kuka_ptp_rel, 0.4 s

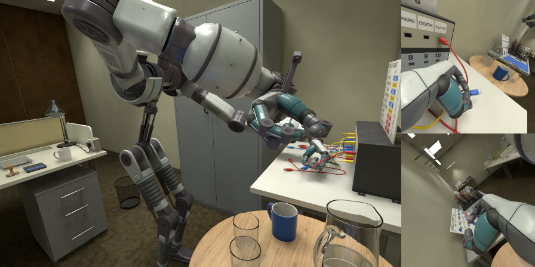R joints 139 53 -139 102 43 -109 -154, 736 -596 1159, 66 -67 -34, -71 -70 0, 7, tips 24 39 133, 26 78 135, 9 54 93. L joints 66 19 -32 54 93 -78 -20, 792 60 831, -53 -56 -64, -73 68 0, 0, tips 24 -50 133, 27 -70 134, 8 -56 79. Torso joints 493. Base. Camera 703 -926 1251, -41 88 -24, 91 40 -7

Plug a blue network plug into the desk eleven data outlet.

R: GRIP(7.0)
L: PTP_REL {A1 -0.63, A2 0.66, A3 0.19, A4 1.67, A5 0.04, A6 -0.09, A7 0.83}
L: GRIP(0.5)
L: SET_thumb({thumb_x -0.5, thumb_y -1.0, thumb_z -0.2})
L: SET_index({index_x -0.1, index_y 1.8, index_z -0.2})
